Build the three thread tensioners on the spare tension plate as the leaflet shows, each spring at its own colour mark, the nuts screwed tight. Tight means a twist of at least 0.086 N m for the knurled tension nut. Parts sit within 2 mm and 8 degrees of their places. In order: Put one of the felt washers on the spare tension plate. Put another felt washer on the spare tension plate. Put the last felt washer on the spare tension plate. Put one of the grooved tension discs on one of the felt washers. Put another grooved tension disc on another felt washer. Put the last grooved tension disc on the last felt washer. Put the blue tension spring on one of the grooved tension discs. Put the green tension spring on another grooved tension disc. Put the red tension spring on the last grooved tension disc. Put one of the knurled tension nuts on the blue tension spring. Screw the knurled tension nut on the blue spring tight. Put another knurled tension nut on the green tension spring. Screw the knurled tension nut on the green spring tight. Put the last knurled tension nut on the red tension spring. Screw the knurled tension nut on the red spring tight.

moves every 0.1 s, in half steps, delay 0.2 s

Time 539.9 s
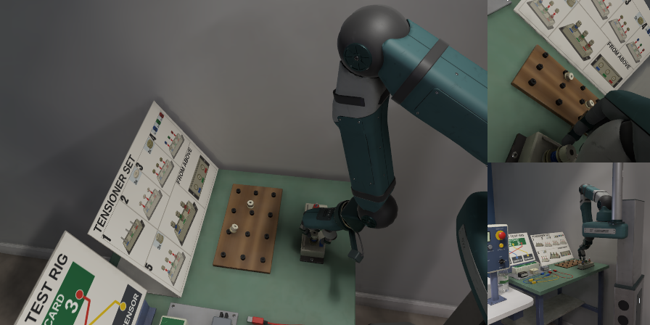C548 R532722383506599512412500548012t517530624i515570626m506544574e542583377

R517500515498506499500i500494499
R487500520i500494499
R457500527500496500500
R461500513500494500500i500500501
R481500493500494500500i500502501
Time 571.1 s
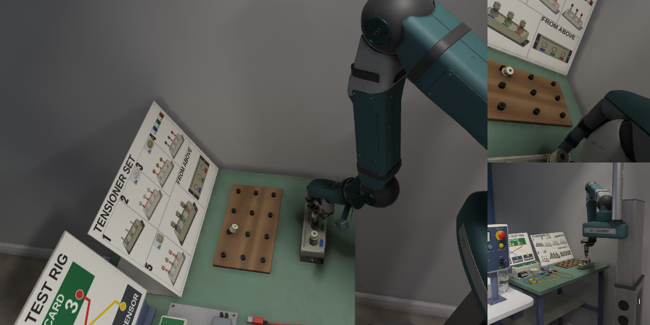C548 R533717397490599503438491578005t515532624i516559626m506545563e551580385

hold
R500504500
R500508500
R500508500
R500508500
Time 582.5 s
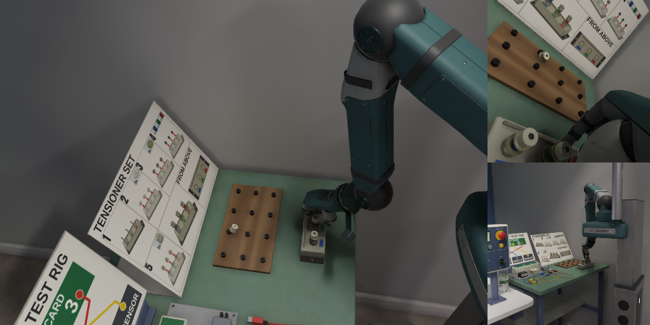C548 R535722396507599511419499559013t516529624i515570626m507544574e549582384

R471500531500500500500i500494500
R457500527500496500500i500499500
R471498505500494500500i500501500
R485498486500494500500i500502500
R487500480500494500500t502502500
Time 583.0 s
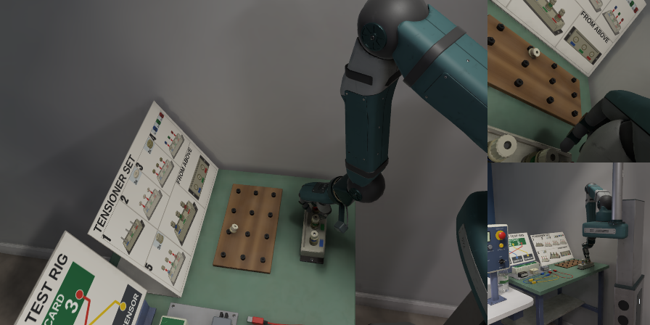C548 R532722401508599511420500560012t514527624i515564625m507544574e550582385

R483500482500494500500t505503500
R478500486500494500500t507506500
R494500482500496500500t509509499
R527500472500500500500t507513498
R541500476500504500500t503511498
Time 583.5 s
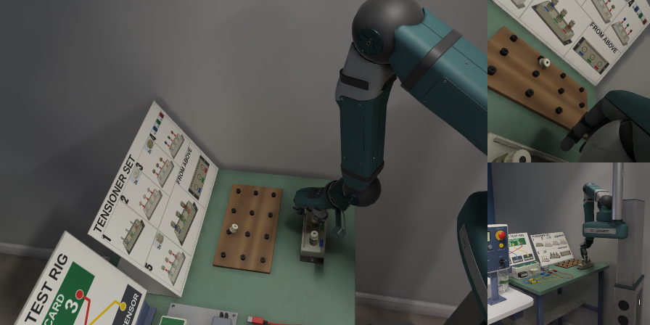C548 R529722397507599511417500555019t514520625i515565625m507544574e547582382

R529500495500506500500t499502500
R516500512500506500500t497497501
R516500517500506500500
R520500517500506500500i499495499
R523500512500508500500i500494499
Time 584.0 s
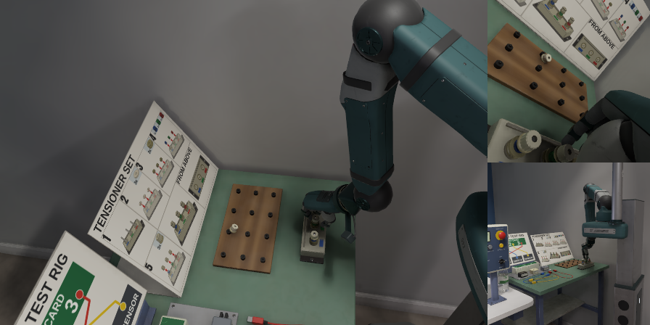C548 R535722395508599511419500558012t516530624i515570626m507544574e548582384

R519500507i500493499
R511500505
hold
Ri500501500
hold
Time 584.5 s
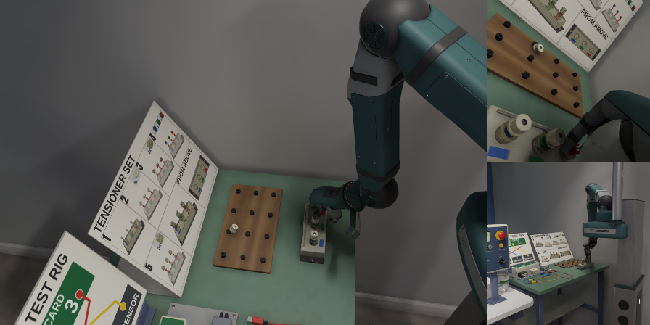C548 R539722397508599511421500562010t515528625i515563625m507544574e551582386

R485500509i500502501
R460500527500496500500i500502500
R454500525i500501500
R469500504500494500500
R485498486500494500500
R488498481500494500500
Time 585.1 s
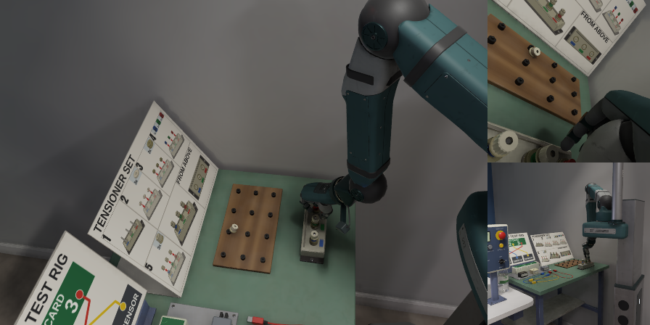C548 R533722401508599511420500560011t515528625i515565625m507544574e550582385

R483500482500494500500t505503499
R479500485500494500500t507506499
R494498482t509510499
R527498472t508513498
R541500476500504500500t504511498
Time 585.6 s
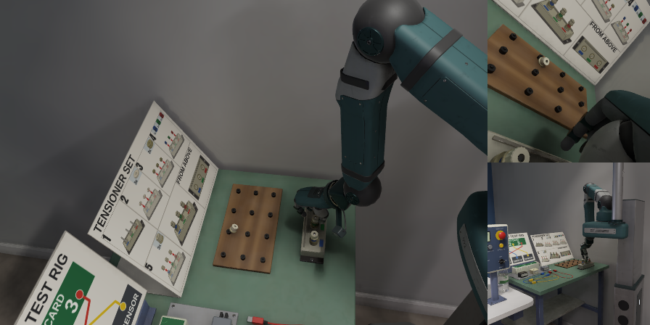C548 R529722397508599511417500555020t511519625i515566625m507544574e547582382

R532500494500506500500t499502500
R516500512500506500500t497497501
R513502517500506500500t497496501
R518502516498508499500i500495499
R525500513498508499500t499499500i500494499
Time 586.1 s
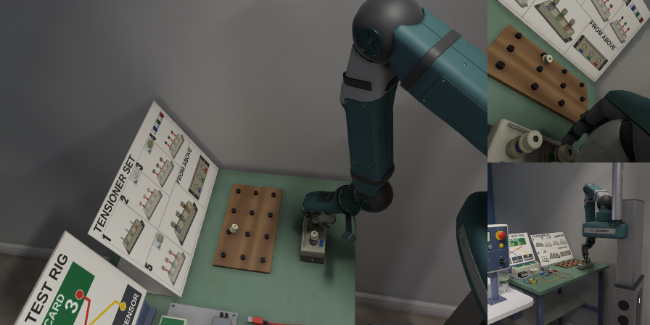C548 R534722394508599512418500557011t517530624i515570626m507544574e548582384

R506500518i500493499
R472500530500500500500
R457500527500496500500i500498500
R471500505500494500500i500502500
R485498486500494500500
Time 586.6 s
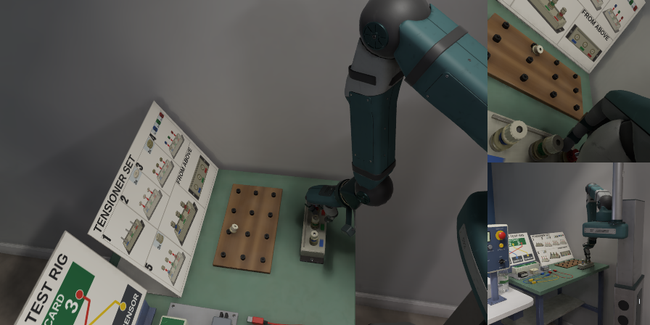C548 R535722400508599510421500561010t515528624i515564625m507544574e550582386

R487498483502494501500
R483500482502494501500t505503500
R479500485500494500500t507506499
R493500481t509509499
R524498473t507512498
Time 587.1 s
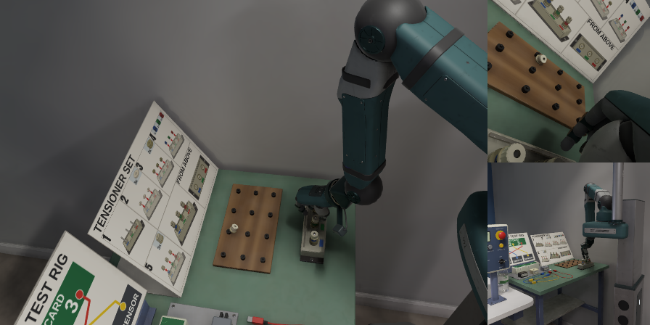C548 R530722398508599511418500557018t509521625i515565625m507544574e548582383

R541500476500504500500t504510498
R532500494500506500500t499502500
R517500511500506500500t497498501
R514502518500506500500t497497501
R520502517500508500500i500495499
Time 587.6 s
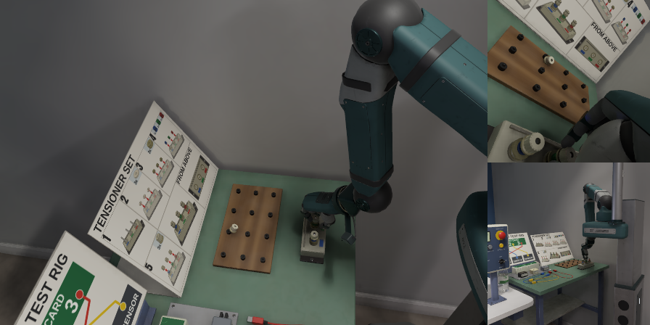C548 R534722394507599511418500557010t518531624i515569626m507544574e547582383

R524500515500508500500i500494499
R506500518i500493499
R472500530500500500500i500494499
R457500527500496500500i500499500
R470498507500494500500i500502501
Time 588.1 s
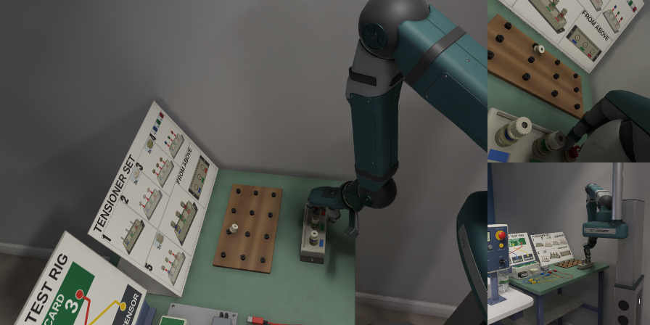C548 R537722398508599511421500561011t516528625i515565625m507544574e550582386

R484498488500494500500
R487500480500494500500i500501500
R484500481500494500500
R479500485500494500500t508506499
R493498481t509509499
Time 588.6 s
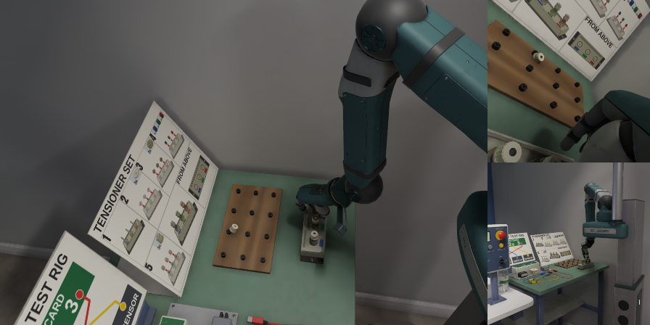C548 R531722399508599511418500558016t509524625i515566626m507544574e548582384

R525500471t508512498
R541500476500504500500t505511498
R531500496500506500500t500502500
R516500512500506500500t497498501
R516502517500506500500
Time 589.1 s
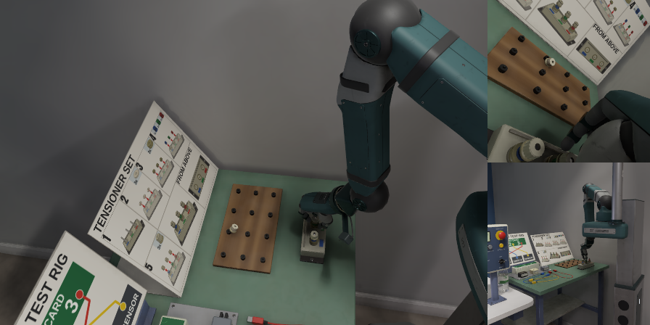C548 R533722393507599511417500556009t518530624i515566625m507544574e547582383

R520500517500508500500t498498500i499496499
R524500515498508499500i499494499
R520500510498506499500i500493499
hold
R503500502i500499500
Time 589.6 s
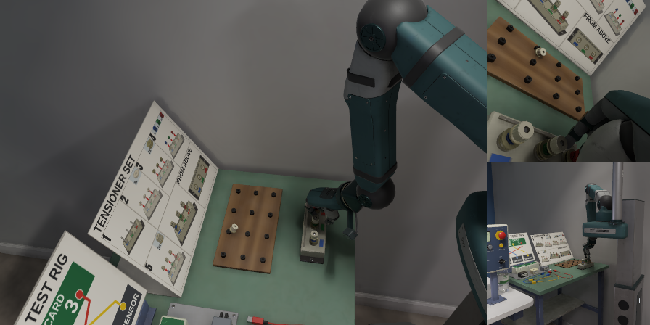C548 R537722397508599511421500561012t516528624i514568626m507544574e550582386

Ri500502500
hold
R488500509
R462500523500496500500
R455500524500494500500
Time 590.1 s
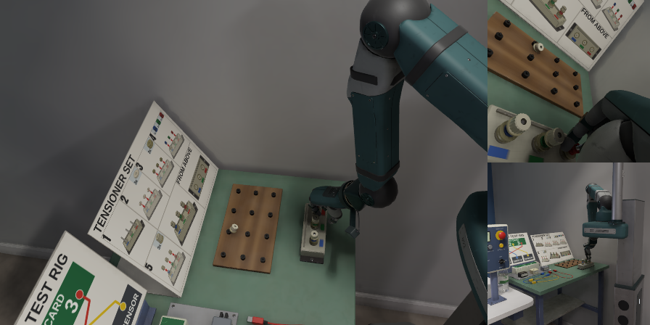C548 R539722398508599510421500562011t515528624i515565625m507544574e551582387

R471498505500494500500
R485498486500494500500
R488500481502494501500
R484500481500494500500
R480500483500494500500t508504500
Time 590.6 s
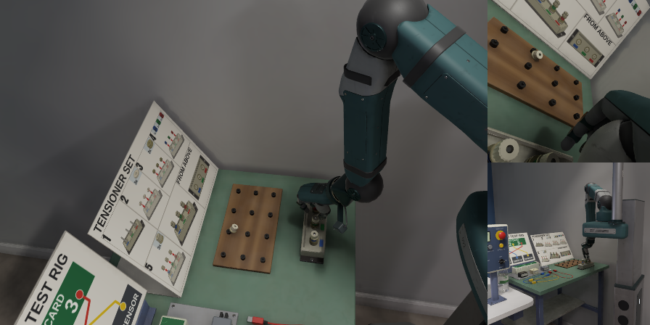C548 R531722400508599511419500558014t511526624i515566625m507544574e549581384

R494498480t512506500
R522498472499502502500t515511500
R537500478t511511499
R530502497500506500500t501503499
R518500513500506500500t496499500
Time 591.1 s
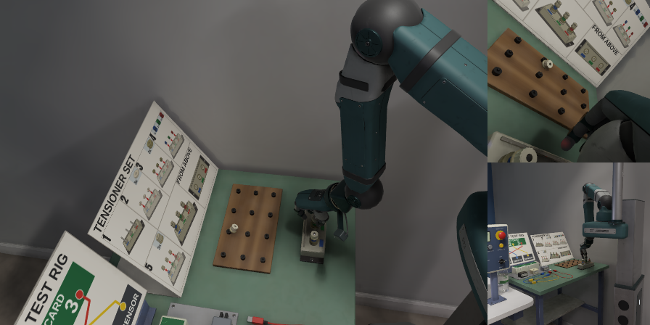C548 R531722395507599511417500555012t517527625i515566625m507544574e547582382

R514500518500506500500t495497500
R518500516500506500500i500496500
R524500515500508500500
R515500509504500498500i500495499
R500500504513484494500i500495499
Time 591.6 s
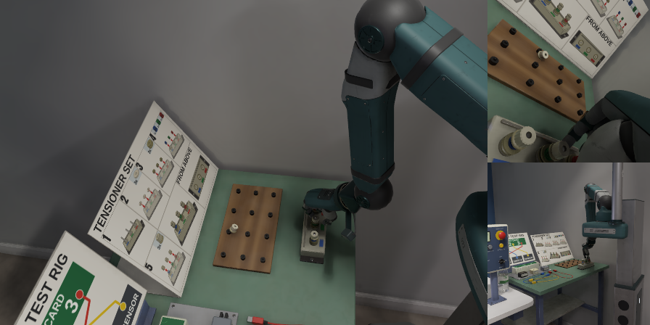C548 R536722397508599511420500559013t516528624i515569626m507544574e549582385

R487500502520472491500i500500499
R485502498522468490500i500501500
R486502496522468490500
R487502494522470490500
R488502493524470491500i500501500
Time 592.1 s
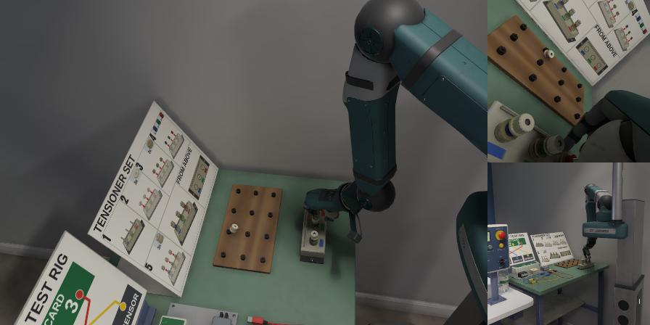C548 R536722398510597524412498547011t515528624i515565625m507544574e549584385

R492502490524470491500
R493502489524470491500
R496502488524472491500
R499502490519478493500
hold
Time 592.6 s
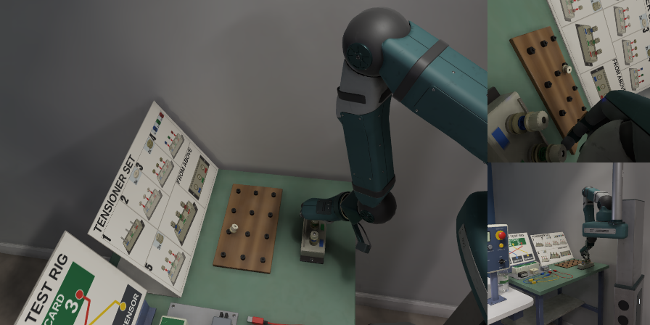C548 R533722397508588547402498520012t515528624i515566625m507544574e544588383

R498500499
R500500500500500500500
R500500500t500504500i500496500
hold
Rt500504500i500496500
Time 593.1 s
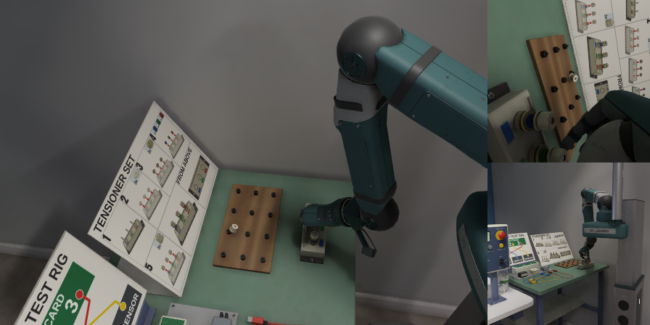C548 R533722396506584555401500510011t515528624i515566625m507544574e543590382

Rt500503500i500496500
Rt500499500i500496500
Rt500502499i500497499
Rt501510497i502491497m500500498
Rt502517495i503485494m500500497
R500500500494504501500t502519494i503483493m500500497
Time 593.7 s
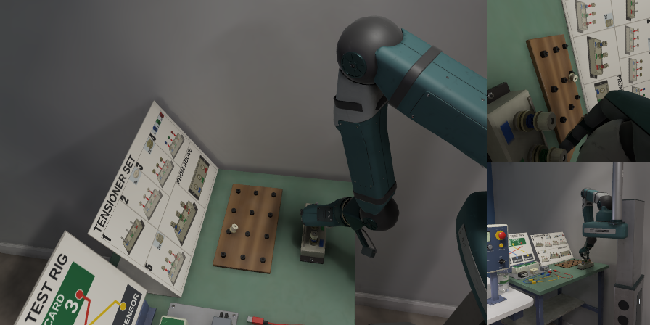C548 R533722396506584555401500511005t515532624i515561625m507544574e543590382

R499498502485514502500m500500497
R500498504477520502500m500500497
R500498504476524504500i503483494m500500497
R500498504477526507500m500500497
R500498504477526507500
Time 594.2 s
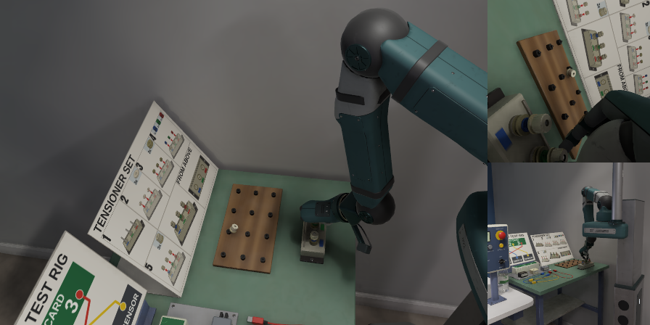C548 R533722396510589544402500521003t515533624i516559625m507544569e544588382

R500498504479526508500m500500497
R500498504480526509500
R501498506480528509500t506519494m500500497
R501498506482528510500
R501498506482528510500
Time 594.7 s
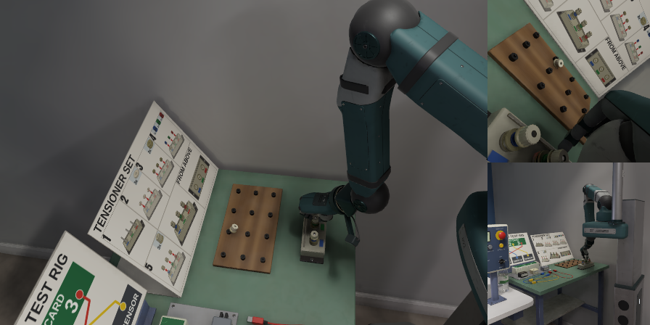C548 R533722397511597523410500543003t512533624i517559625m507544565e547583383

R501500506484528511500
R503500507484528511500t508520493i501485494m500501499
R504500505485530512500
R504500505487530513500
R504500505486530515500
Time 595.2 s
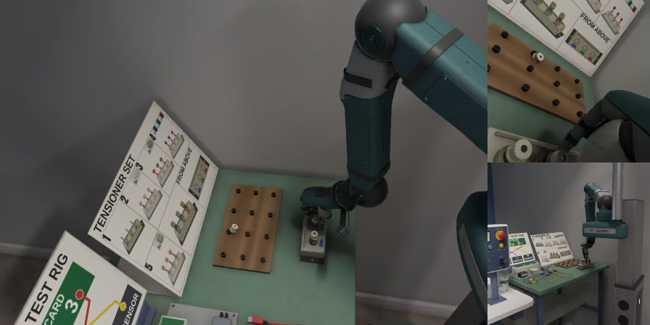C548 R533722397505600506424500565004t512532624i516558625m507545563e549582384

R504500505486530515500t510520493
R505500503488528516500
R503500502489528517500
R503500502489528517500
R503500502489528517500
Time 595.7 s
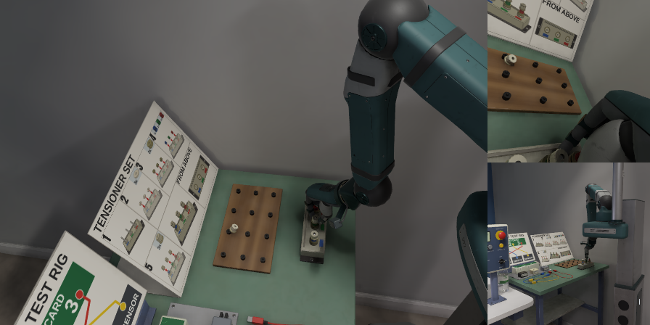C548 R533722397491599494443500582004t512533624i516559625m507545562e550582386

R502500501491528518500
R502500501492528521500t512519493i502486495
R502502501493528522500
R502502501493526522500
R503502502495526523500t514519493
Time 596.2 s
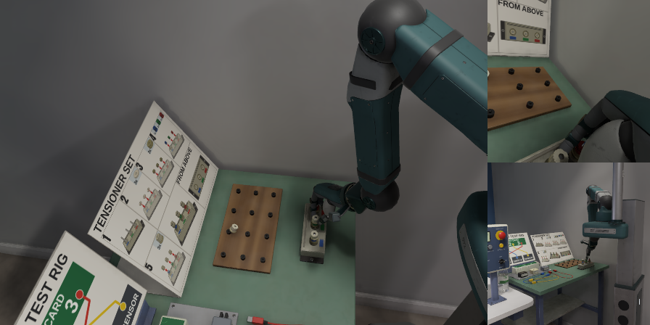C548 R534722397473596490466500594003t510533624i516559625m507545562e551585388

R503502502495526523500
R503502502496524526500
R503502502497518520500
R502502504500510512500
R501500503
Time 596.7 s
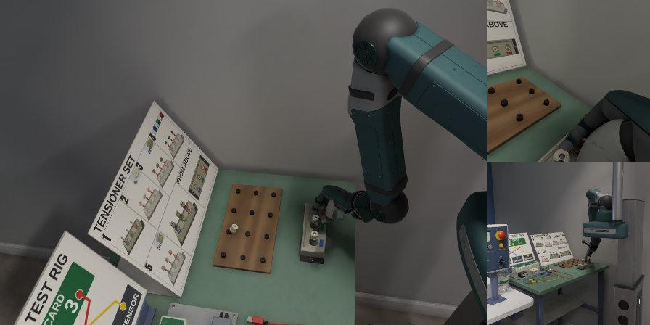C548 R534722397452587494487500599004t515533624i516559625m507545562e550592390

hold
hold
Rt504510497i501492497
Rt499500500i500499500
Rt500498500i500502500
Rt501496500i500504500
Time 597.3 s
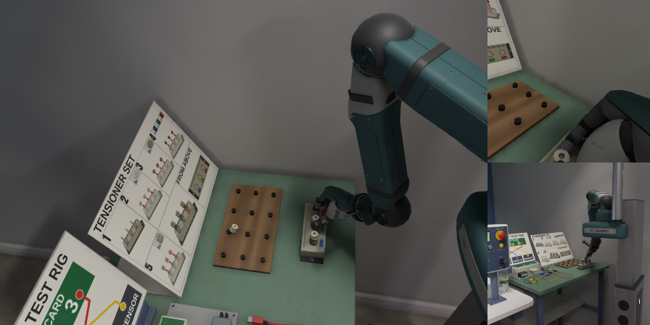C548 R534722397449586495489500599005t515532624i516560625m507545562e550594391

Ri500504500
hold
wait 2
R500498500t500498500i499503500m500499505
R500496500m500498507
R500488500m500499505
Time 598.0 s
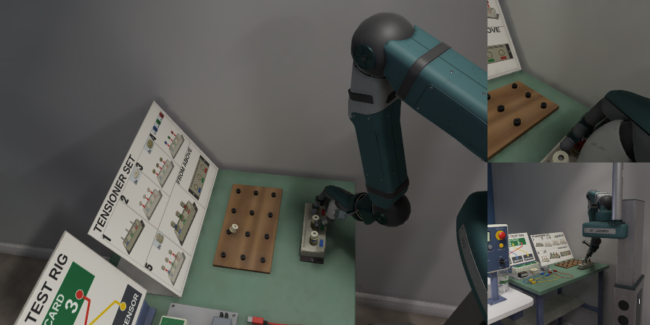C548 R534722397449586495490500599012t515528624i516564625m507545562e550594391

R500482500i500501500
R488474500501496498500t500498500i500502500m500500502
R466466498504488498500
R437468496507480497500m500500502
R409482495509472496500m499500502
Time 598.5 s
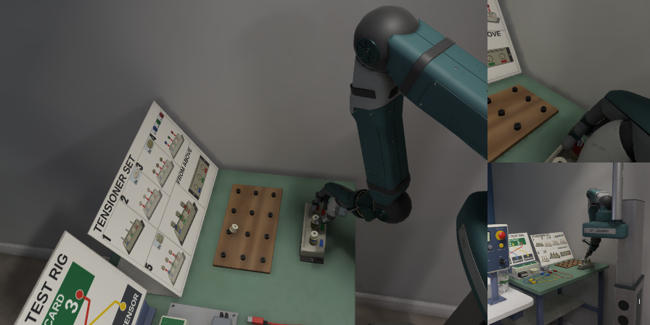C548 R533719398449586495489499599015t515526624i515568625m507543569e551590390

R393496495512468496500m499500502
R388506494514468497500m500500502
R389516493513470498500m500500502
R392522492511472497500
R401528493511476497500m500501502
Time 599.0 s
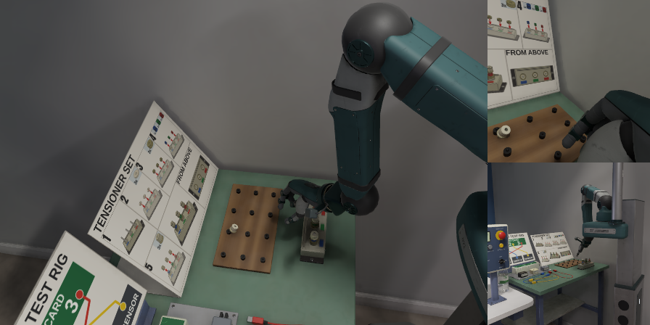C548 R511715396454588491465491593016t515525624i515570625m506543572e543585380

R414528494510480499500
R436528493507484500500
R458526495504490500500
R478518498504494500500
R491508499502498501500
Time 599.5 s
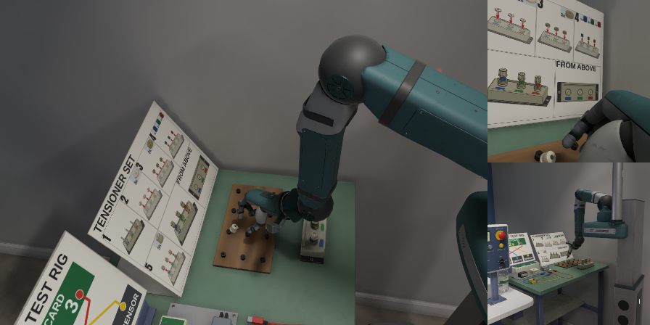C548 R487722395458590491447484583017t515525624i515570625m506544574e534593373

hold
hold
R490506508
R478512517
R469520523
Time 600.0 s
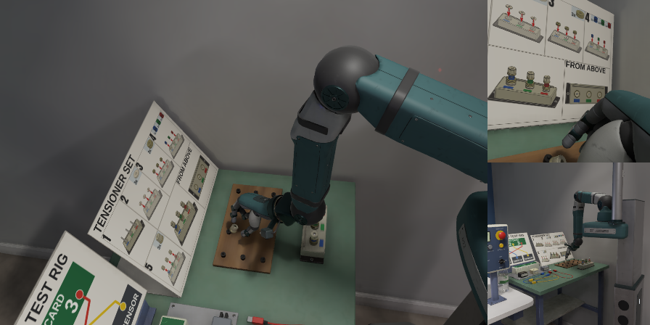C548 R484724394458590491445482582017t515525624i515570625m506544574e533596372

R467524527
R476526520
R484526514
R496526507500500500500
R500524504
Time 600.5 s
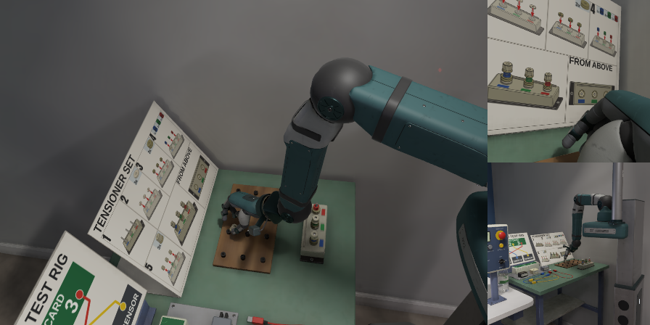C548 R477730399458590491445483582017t515525624i515570625m506544574e532602373

R501516506
R502508508500502500500
R503502511
R503500514500502500500
R503500514500502500500
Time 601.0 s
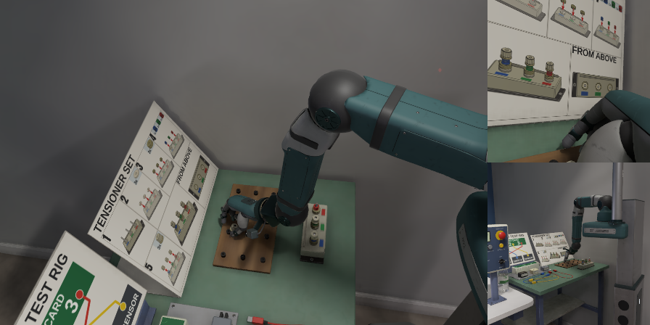C548 R476735401458590491446483582017t515525624i515570625m506544574e532607374

R503500514500502500500
R500494507
R498488499
R500476496
R503466495i500499500
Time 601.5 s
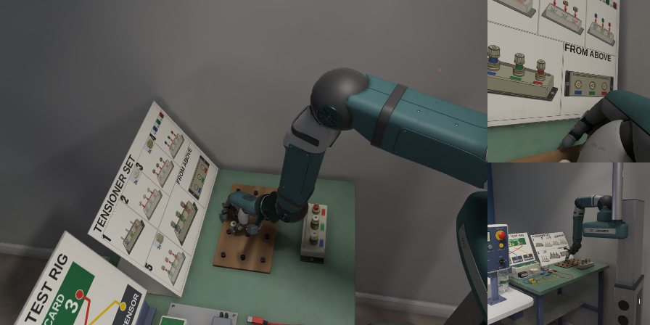C548 R477734404458590492447483583017t515524624i515570625m506544574e533607375

R517462484497498493500t500504499i501495499m500500499
R530466471495496485500t500499500i500499500m499500500
R531476470495494485500t500504499i500495499m500500499
R523490474496494488500t501509499i501492498m500500497
R512498484t501511498i502489497
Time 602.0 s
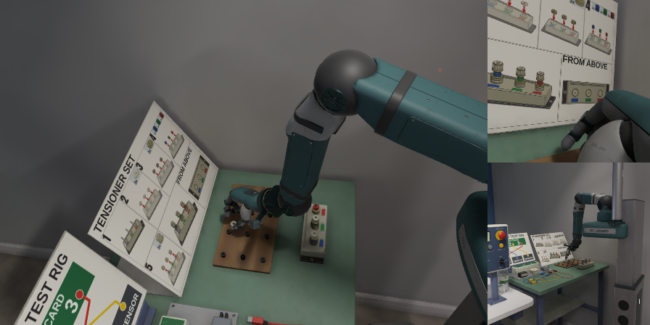C548 R480726401462592490445486583014t515526624i516567625m506544574e534597374

Rt499496501i499505501m500500502
Rt499492502m500500502
R500500500m500500502
R499502502m500500501
R493506515500502500500
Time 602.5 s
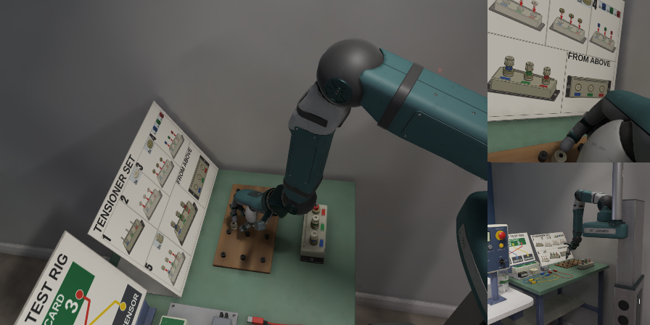C548 R484725397467594488443491582011t515528624i515566625m506543573e534593373

R485512528
R483520532498504499500
R485528528
R492534516
R497532508502500501500
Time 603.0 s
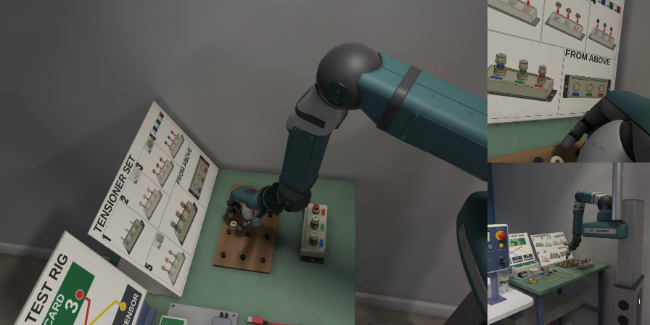C548 R481728401467594488444491583016t515525625i515568625m506543574e534596374

R501526503
R501518503
hold
R500502500
hold
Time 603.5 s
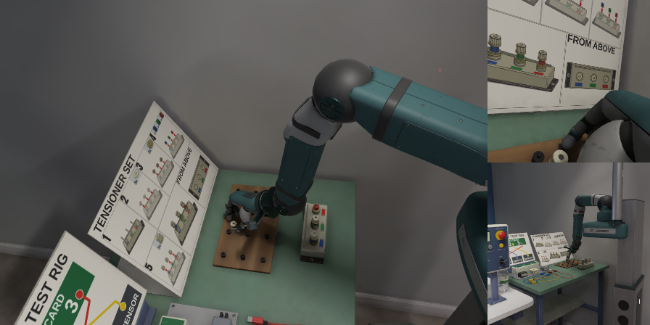C548 R480735404467594488445491583016t515525625i515568625m506543574e534604375

R500502500t500506500i500496500
hold
Rt500507500i500495500
Rt499505500i500495500
R500502500t499505500i500495500
Rt499505499i500495500
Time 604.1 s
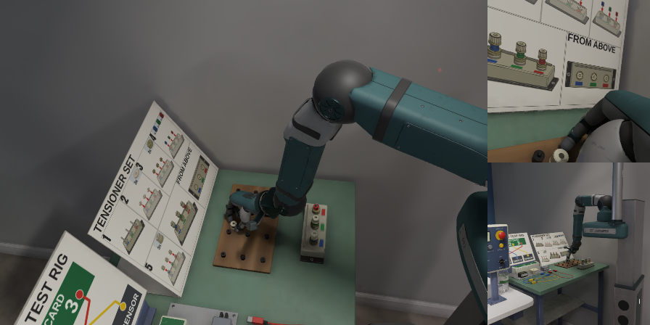C548 R480735404467594488445491583008t516530625i515564625m506543574e534604375

Rt500504499i501497499
Rt500507498i501494498m500500498
Rt501511496i502490496m500500497
Rm500500497
Rt500510497i501491497m500500497
